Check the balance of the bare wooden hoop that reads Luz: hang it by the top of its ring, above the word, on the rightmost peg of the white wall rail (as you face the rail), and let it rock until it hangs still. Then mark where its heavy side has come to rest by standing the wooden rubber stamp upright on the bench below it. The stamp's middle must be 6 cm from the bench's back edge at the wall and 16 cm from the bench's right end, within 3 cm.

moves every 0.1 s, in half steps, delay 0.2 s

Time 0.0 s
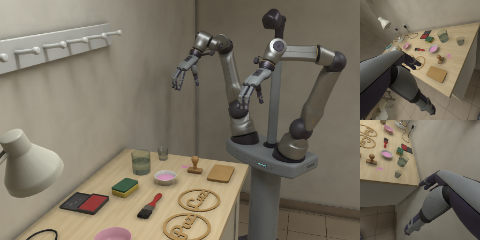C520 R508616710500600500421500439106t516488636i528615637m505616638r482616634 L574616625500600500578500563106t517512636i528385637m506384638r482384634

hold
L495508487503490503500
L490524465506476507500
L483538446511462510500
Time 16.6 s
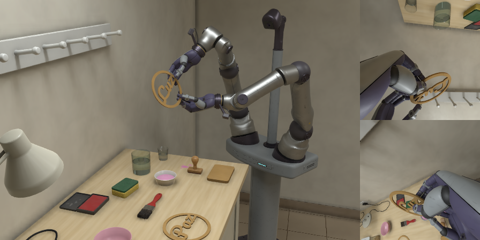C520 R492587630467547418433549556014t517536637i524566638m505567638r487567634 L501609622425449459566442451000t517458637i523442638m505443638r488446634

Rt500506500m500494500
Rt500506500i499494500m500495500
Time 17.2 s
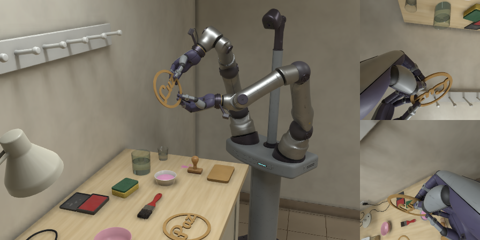C520 R492587630467547418433549556002t516542637i523559638m506561639r487564634 L501609622425449459566442451000t517458637i523442638m505443638r488446634

Rt503518492
Rt503518493i499488496m500492497r500498499
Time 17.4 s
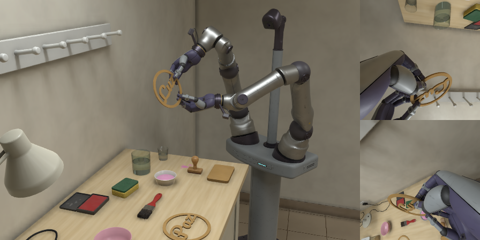C520 R492587630467547418433549556000t516545637i523559638m505561638r487563633 L501609622425449459566442451000t517458637i523442638m505443638r488446634

hold
hold
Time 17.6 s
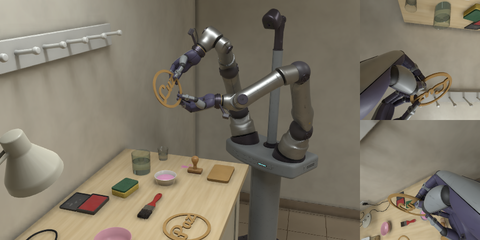C520 R492587630466547418433549556000t516545636i523559637m505561638r487563633 L501609622425449459566442451000t517458637i523442638m505443638r488446634

Lt499485494i499511496m500501499
Lt500495499i500504499m500501500r500501500
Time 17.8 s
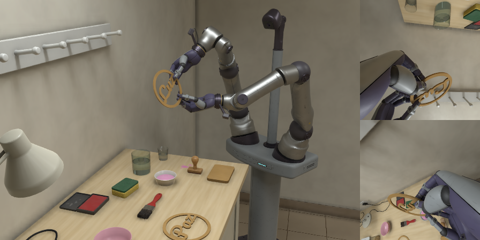C520 R492587630466547419433549556000t515544636i523558638m505560638r487563633 L501609622425449459566442451000t517458637i523442639m506443638r488446634

Lt500501500i500499500m500499500r500499500
Lt500501500i500499500m500498500r500498500
Lt500501500i500498500m500497500r500497500
Lt500501500i500497500m500497500r500497500
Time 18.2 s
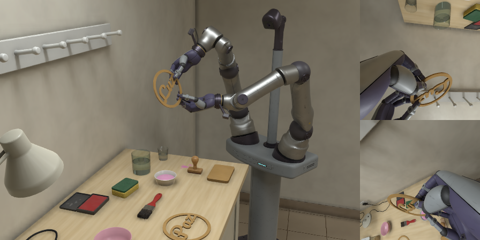C520 R492587630466547418433549556000t516544636i523558638m506560638r487563633 L501609622425449459566442451003t517460637i523440639m505442638r488445634

Lt500505500i501493500m500493500r499493500
Rt505519492 Lt499508499i501492500m500492500r499487500
Lt499507499i501495499r499489500
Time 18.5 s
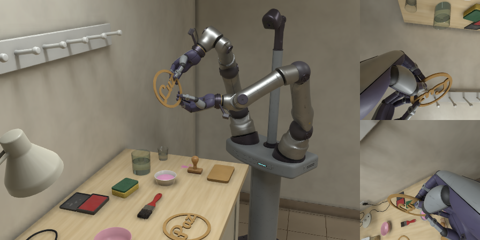C520 R492587630466547418433549556000t516544636i523558638m506560638r487563633 L501609622425449459566442451005t517461637i523439639m506440638r488443634

Rt504516494i499491496m500495497 Lt499505499r499494499
Rt503512496i499492496r500501500 L502502501t500504500i500499500m500498500r500498499
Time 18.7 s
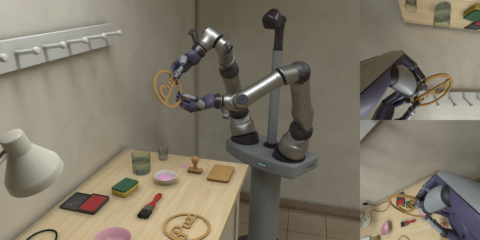C520 R493587630466547418433549556000t516545636i523558638m505560638r487562633 L501609622425449459566442451018t517468637i524432638m506433638r487433634

L516510507t500509499i501493500m500493499r499493500
Rm500496498 L531522511t500509500i501490500m500490500r499490500
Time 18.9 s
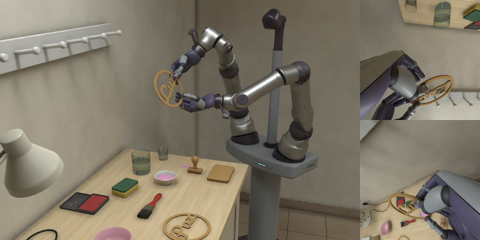C520 R493587630466547418433549556000t516545636i523559638m505560638r487562633 L501609622425449459566442451020t516469636i524432638m505432638r487431634

L549534497501496498500t500505500
R498498500500500502500 L555542473501490498500t500500501
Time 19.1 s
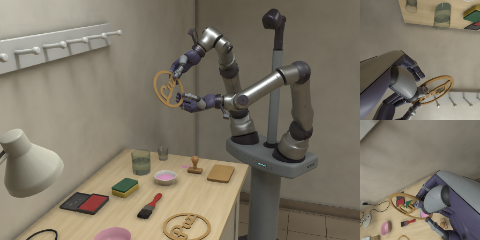C520 R493587630467547418433549556000t517544636i523559638m505559637r487563633 L503611623425449459566442451029t516474636i524429638m505429638r486428634

R493488504499498506500 L550542441503484497500t500497501r500499500
R481476508497496513500 L542538416503482495500
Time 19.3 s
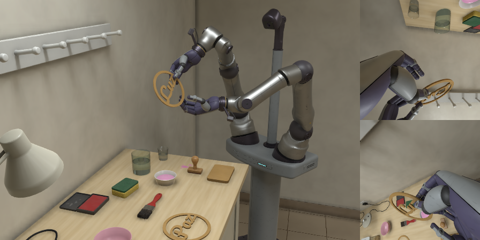C520 R493587630467547418433549556000t517544636i523559638m506559637r487563633 L509615622425450457566442452038t516477636i525423638m505423638r486422634

R469462516495496522500 L540534406504480493500
R461454517494494528500 L540536408505480495500t500502500i500498500m500498500r500498500
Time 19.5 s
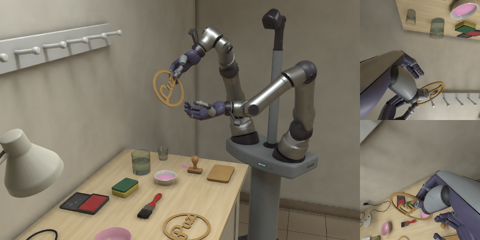C520 R491586631466546418431547555000t517545636i523559638m506559637r487563633 L514620614427451451568442456037t516476637i525422638m505422638r486421634

R458448520493492530500 L545536411505480495500t500508500i501492500m500492500r499492500
R454444521493492532500 L549536412505480495500t500513500i501487500m500487500r499487500
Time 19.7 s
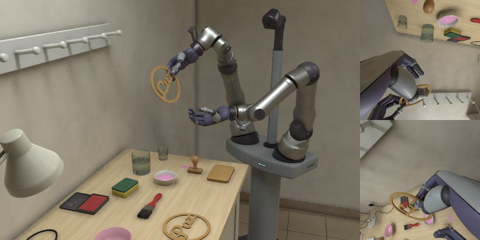C520 R487581633463541417426542553000t517545636i523559638m505559637r487563633 L519624604430454446570441460036t516475637i525422638m505422638r486421634

R454442523493490532500t502513495i499490496 L554534415505480495500t500517500i502484500m500484500r499485500
R454444521493490532500t503515495i499489496m500496498 L556538415505480495500t500518499i502483500m500483499r498483500
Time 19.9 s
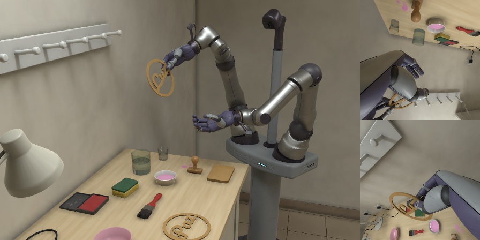C520 R482575635461535415420534550000t517545636i523559638m505559637r487563633 L524628594433456440571440464045t516479637i525418638m506418638r485417634

R454442523491492533500t503517494i499488495m500495498 L559536420505480495500t500518499i501485500m500482499r499484500
R453444519491492533500i499487495r500499500 L562536424505480495500t500518499i502482500m500482500r498483500
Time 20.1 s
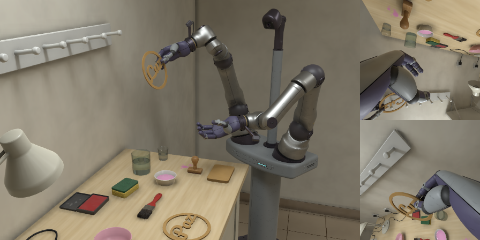C520 R476567638461526412414522545000t517545636i523559638m505559637r487563633 L532633582438459433573439469071t516492637i527405638m506405638r484404634

R456446521493492530500 L567534427505480495500t501513499i501488500m500485500r499485500
R456452521492492529500t503517493 L569536426505480495500t501509499
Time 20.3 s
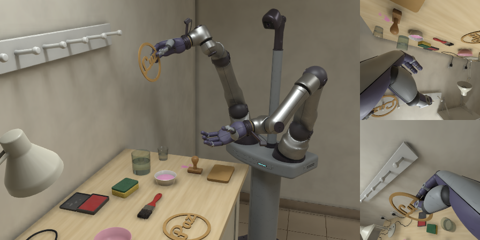C520 R472562640460521411411514543000t517545636i523560638m506559638r487563633 L537636576441461429574438473087t516501637i527397638m505396638r483396634

R452458522493494524500 L572536430505478495500i500496499
R447468521494496520500 L573536436505480495500t500502500
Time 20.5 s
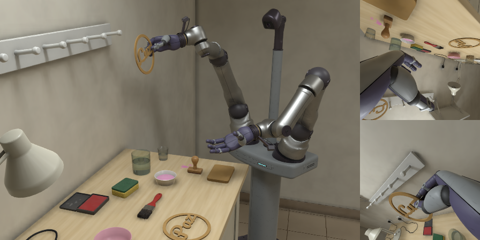C520 R468556642461515409409505540000t517545636i523559638m506559638r487562633 L545640567445463425574437477106t516510636i528388638m506386638r483387634

R454480515496498511500 L571532444505482495500
R460492514497498505500t503514495 L565528452505482495500
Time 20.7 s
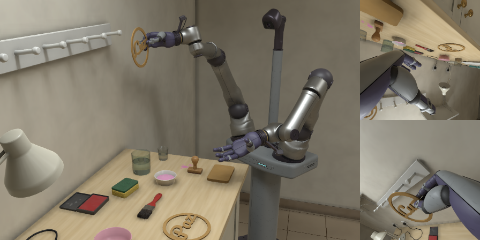C520 R462551644462509408408498538000t517546636i523560638m506559638r487562633 L553644560451466420574436482106t517513636i528386638m505384638r482384634

R477496507t502510497i499489496m500496498 L554524459503486495500
L543520465503488497500
